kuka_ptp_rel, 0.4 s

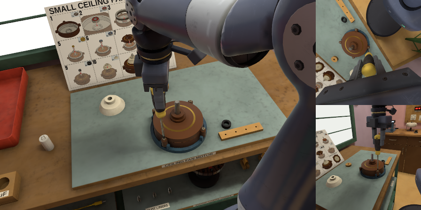R joints 2 8 97 0 75 -56, 400 -12 237, 1 -1 -100, -81 59 -1, 33. Torso joints 436. Base. Camera 22 190 674, 61 -31 -73, -53 -84 -8

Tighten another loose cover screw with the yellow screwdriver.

PTP_REL {A1 -0.44, A2 0.02, A3 0.01, A4 -0.15, A5 0.12, A6 51.18}
GRIP(24.0)
